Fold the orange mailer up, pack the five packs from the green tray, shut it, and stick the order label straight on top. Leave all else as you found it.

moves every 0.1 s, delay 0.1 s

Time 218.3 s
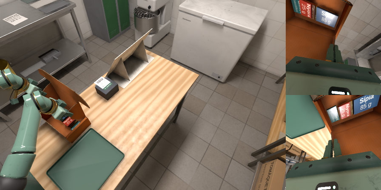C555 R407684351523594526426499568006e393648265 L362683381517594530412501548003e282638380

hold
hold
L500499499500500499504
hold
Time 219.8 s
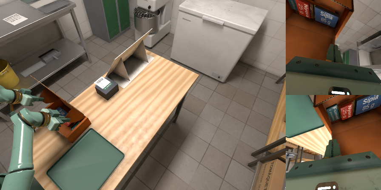C555 R403690344538579548425496566002e400656246 L357689374532579552412504547002e277634380

R492528488515499493500 L493529488513501489500
R494529490515499493500 L495530491513501490500
R496529493514499494500 L497529494511501491500
R496525495512499495500 L498525496509501492500
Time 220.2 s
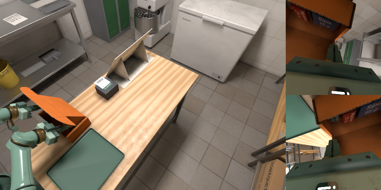C555 R400700339548559565423493564003e402668236 L354700369545559567414509550003e283634375

R497516497506499498500 L499515498505501495500
R498507499502499501521 L500506499501501499522
L500502500
hold
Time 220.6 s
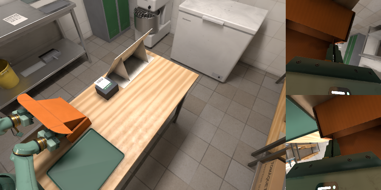C555 R399705338551550570422491562023e402673234 L354705368549551571415510552025e287635373

hold
R499498498499499501500 L498499499
R497497493497494500500 L494497495500506503500
R493494487494487499500e497490475 L489493490499512506500
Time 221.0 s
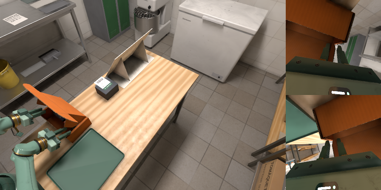C555 R399705338548552570421490561024e402672231 L353705368550552570416510553024e285635375

R491492483493484499500e495490469 L486492487499515507500
R492491482493485499500e493491472 L486492487499516507500
R492492483493485499500 L487492487499516507500
R492493484494485499500 L487493488499514506500
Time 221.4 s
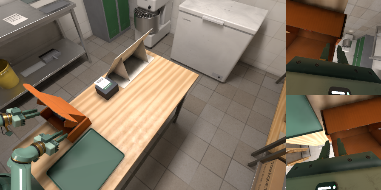C555 R396702331533558574410497543024e399668219 L348702362558558557429503570024e275634382

R495496490497490499500 L492496492500509504500
hold
R500500500 L500500500
hold
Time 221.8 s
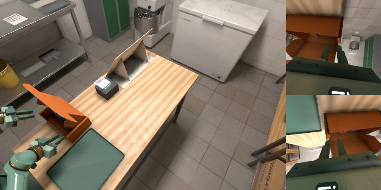C555 R394701327525561575405500532024e398668215 L345700360562561550437500578024e272634384

hold
hold
R511494493497500508490 L490494509492500499489
R523488486495500515500 L479488517484501499500
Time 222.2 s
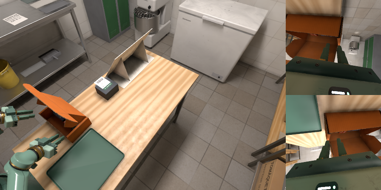C555 R396700326523564574405496532013e397667214 L344700361562563547437503578024e268635387

R526483484495500518500 L474485521481502499500
R526483483494499518500 L475486521481502499500
R527483484494499519500 L477485522480502500500
R527481488494499518500 L480483523480502500500
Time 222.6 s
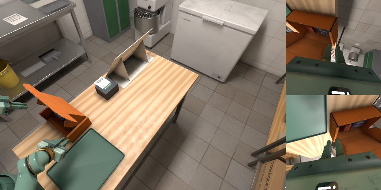C555 R410692318501574567410471533014e396666210 L332692371563574522439529574013e239643398

R530473497494498517500 L487474527482502500500
R532466506493497515500 L494466532484503501500
R532463512493497513500 L500462535485504502500
R531462516493497512500 L504462534486504502500
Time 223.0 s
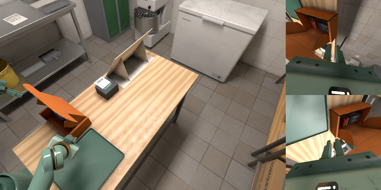C555 R422679320483578561416456533014e399659225 L330680384563578504442544568013e225648398

R524466520493498509500 L509466528489502504500
R516471522492500505500e495482564 L514472521492500505500
R512477520492501503500e490486563 L515476516495500505500
R506487513e493496546 L509485510497500503500
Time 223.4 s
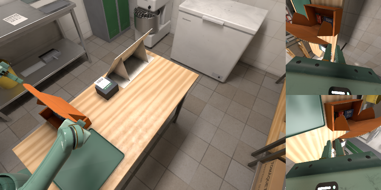C555 R430666328473581552421451536014e397650253 L335667394557582492440549563013e234644398

Re499506519
R500499500499501499500e501511508
Re501510506 L499499498
R501502501e502511508
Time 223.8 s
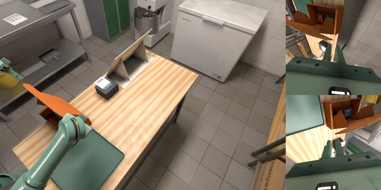C555 R430665330473582551421451537014e397654259 L336666395557582491439549562013e236644398

Re501508508
Re500509508
Re500509508
R500500500e499509509
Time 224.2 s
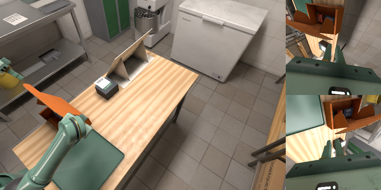C555 R430665330473582551421451537014e397658262 L336666395557582491439549562013e236643398

R500500500e498509510
R499499500500500500540e498506511 L500498499500500500540
R497496505499500500540e495497513 L505496498499500501540
R495493511498500501540 L512494498498500502540
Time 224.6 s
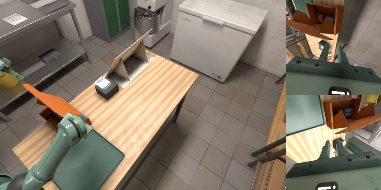C555 R430665331473582550421451537052e396659267 L337665395556582490439549562054e237643397

R493491514497501501540 L515492497498500502540
R492491513497501501539 L515491497498500502533
R495488513499501501500 L514491497498500502500
R492491513498501501500e469457523 L515492496498500502500
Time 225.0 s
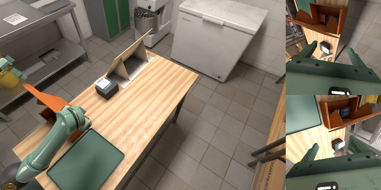C555 R428661337472583548423451540101e389648275 L344662394553584488437549560100e246640395

R484495513497499501500e480477517 L516494492
R482496513e503516508 L517497488499499501500e510497498
R483498512498500500500e513532504 L518498486e517495494
R483499511e509524504 L519497486499500501500e518495492
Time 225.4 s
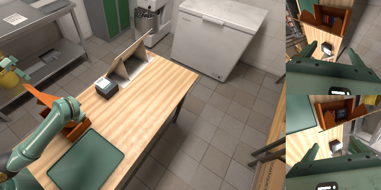C555 R420660343470585544423451541101e387649280 L351661390551585486435549559100e254637393

R478498510e508520499 L517498483e517496492
R473501509500500501500e511522493 L516502479e515498494
R475507501e516524484 L510507477e506499496
R480513488499499502500e520523472 L497512478499500500500e494500502
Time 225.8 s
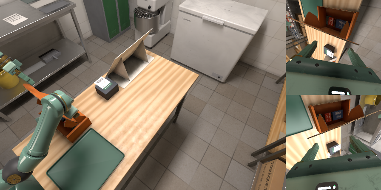C555 R411661346471585544423452542101e392659276 L358662381551585486436549559100e260636390

R482516479498499502500e519521465 L485514478498500501500
R481517475498500502500 L482516477498500501500
R483520476 L483520478
R486524479499499502500 L486524480499500501500
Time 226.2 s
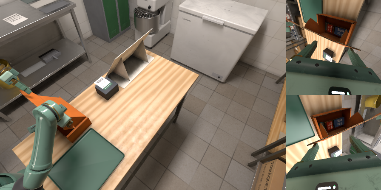C555 R403669337470585542424452544100e399669262 L351669372550585484435550557100e253637393

R487526482 L487526482
R488528483 L488528484
R489529483 L489529485
R489528484 L489528485
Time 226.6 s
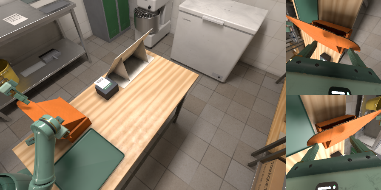C555 R398681330469585542424451543100e401680252 L346681365550585484435549557100e250640395

R490529486e500525483 L490528486
R492530488e498526486 L492530489
R495532492e496525488 L495532493
R496533494e495524490 L496533495
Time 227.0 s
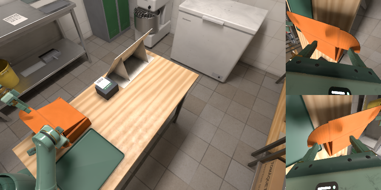C555 R395694325468585542424451543100e401691245 L343695360550585483435550557100e249644397

R496534496499500500500e494524492 L498534496
R496534499e494524494 L500534496
R491530502e493522497 L505530492
R484527505e492521501 L510527487
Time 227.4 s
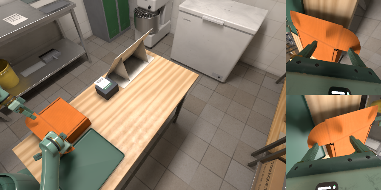C555 R392709325468585541424451543101e398702242 L343709358550585483435549557100e252650399

R481520507 L512521484
R482515507 L512514485
R488509505 L509508490
R494504502
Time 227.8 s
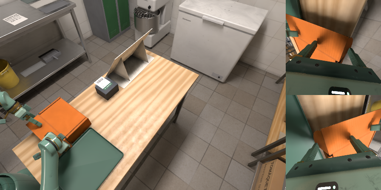C555 R386715327469586541424451543101e395707243 L348716352549585483435549557100e260652398

hold
hold
hold
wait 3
L499499500
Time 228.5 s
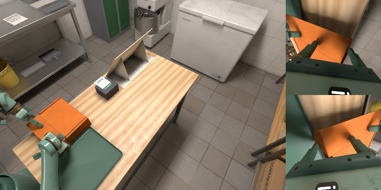C555 R386716327468585541424451543101e395707243 L348716352550585483435549557100e260652398

hold
hold
R498499500 L500499500
R498497501 L500497500
R499494501 L500494500
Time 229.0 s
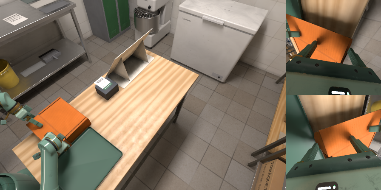C555 R386715327468586541424451543101e396707244 L348716352550585483435549557100e260652398

R499492500 L500491500
R499491500 L500491500
hold
R500498500
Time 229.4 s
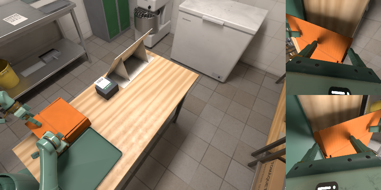C555 R385712328468585541424451543101e396705244 L348713352550585483434549557100e260651397

hold
hold
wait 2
R499501500503500503500
R498502501505500507500
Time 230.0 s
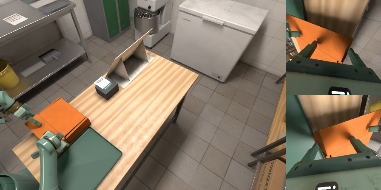C555 R385713328467584543425449542101e396706243 L348713352550585483435549557100e260651397

R497503501505500508500
R497503502505500507500
R498502501504500504500
hold
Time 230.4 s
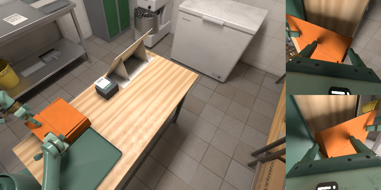C555 R385714328459578548430440539101e394710242 L348713352550585483435549557100e260651397

R499502499 L500502499
R499505500e497506501 L499505499
R500507500e497508502 L499507500
R500507500500500500497 L500507500e501500500
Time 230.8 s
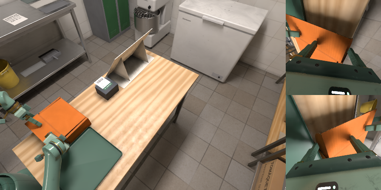C555 R384715328459577548431439538101e393712242 L348714352550585483435549557100e260652398

R500504500500500500509 Le501498499
R500501499 L500500499
hold
hold
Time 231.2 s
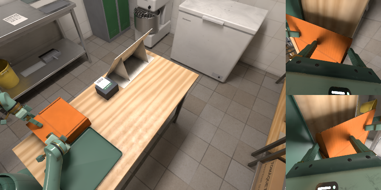C555 R385717328459577549431439538100e392713242 L348716352550585483435549557100e260651397

hold
hold
R500500499497500497500 L499500500501500502500
R501500499496500495500 L499500500502500503500
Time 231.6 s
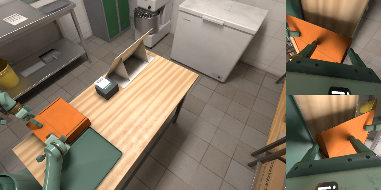C555 R385717328459578548431439539100e393712242 L348716352549585483434549557100e261651397

R500501499497500496500 L500501500502500502500
R500503500 L500502499
R499504500501500501500 L500503499499500498500
R499504500503500503500 L500503499497500496500
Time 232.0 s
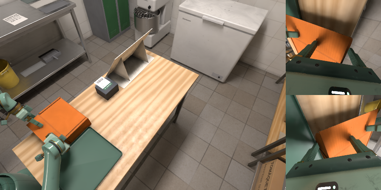C555 R385717328462581545428443540100e393711242 L348717352547587485433546558100e261651397

R498504501503500504500 L501502500496500495500
R499504501502500503500 L501502499497500496500
R499503501500500501500 L500501500499500499500
R500502500498500498500 L499499500502500503500
